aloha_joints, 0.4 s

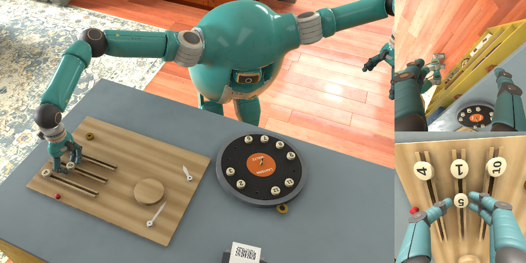R joints 108 118 -101 73 -68 79 12, 353 -699 34, 0 0 -100, -80 60 0, 30, tips 0 -24 146, 12 24 147, -12 23 147. L joints 138 112 -84 119 -65 105 39, 370 382 186, 0 0 -100, 100 -2 0, 126, tips 0 75 145, 12 -74 147, -12 -74 146. Torso joints 372. Base. Camera 1119 -456 986, -64 16 -75, 24 97 0
[2.402, 1.953, -1.460, 2.082, -1.128, 1.839, 0.673, 1.00, 0.000, 0.075, 0.145, 0.012, -0.074, 0.147, -0.012, -0.074, 0.146, 1.890, 2.066, -1.759, 1.268, -1.190, 1.373, 0.203, 0.24, 0.000, -0.024, 0.146, 0.012, 0.024, 0.147, -0.012, 0.023, 0.147, 0.372, 0.000, 0.000, 0.000]

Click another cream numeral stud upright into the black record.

[2.402, 1.953, -1.460, 2.082, -1.128, 1.839, 0.673, 1.00, 0.000, 0.075, 0.145, 0.012, -0.073, 0.146, -0.012, -0.074, 0.146, 1.888, 2.065, -1.762, 1.268, -1.188, 1.369, 0.203, 0.05, 0.000, -0.016, 0.146, 0.012, 0.015, 0.147, -0.012, 0.016, 0.147, 0.372, 0.000, 0.000, 0.000]
